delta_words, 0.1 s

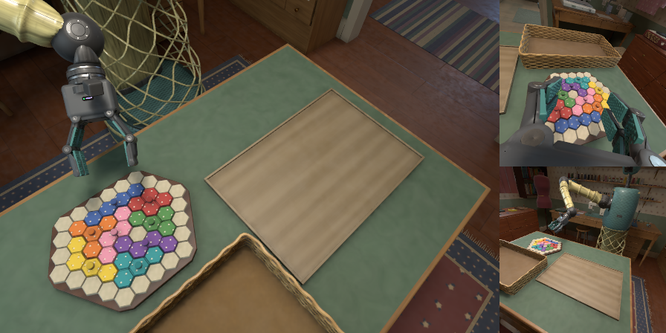R -229 519 311, 24 55 -80, -96 0 -28, 78. Camera 676, 6 85 52, 100 -7 0

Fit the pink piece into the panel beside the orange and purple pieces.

R right 2 up 10 away 36 tipaway 2 ccw 1 open 25
